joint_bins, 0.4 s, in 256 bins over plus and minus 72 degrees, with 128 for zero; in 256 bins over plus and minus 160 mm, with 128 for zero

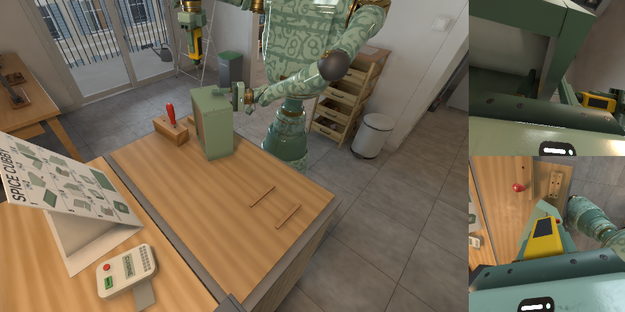R joints 109 45 -92 97 143 -121 -9, 471 -232 421, 1 -1 -100, -97 -24 -1, 42. L joints 79 6 -126 90 -27 -67 62, 490 -132 251, 69 -73 0, 0 0 100, 44. Torso joints 440. Base. Camera 1082 458 704, -56 -46 -68, -63 77 -1

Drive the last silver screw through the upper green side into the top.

113 146 131 138 112 136 115 73 131 141 124 153 132 116 119 102 127 128 128 128
